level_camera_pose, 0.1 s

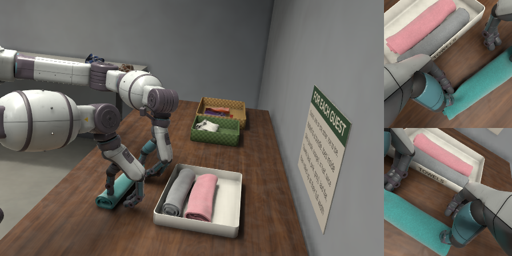R -163 562 946, -27 95 13, 94 29 -18, 38, tips 21 28 153, 30 87 155, 5 87 155. L -121 565 1125, -59 80 8, -73 -57 37, 0, tips 22 -47 153, 30 -68 154, 6 -67 153. Base. Camera 1402, 3 33 94, 100 -9 0
R459640486473595513594529482038t500500500i500500500m500500500 L470641531441580508427443537000t500500500i500500500m500500500 B500500500

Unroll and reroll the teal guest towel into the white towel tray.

R460640486481598510596520480038m500499500 Lt500489496i499507497m500501500
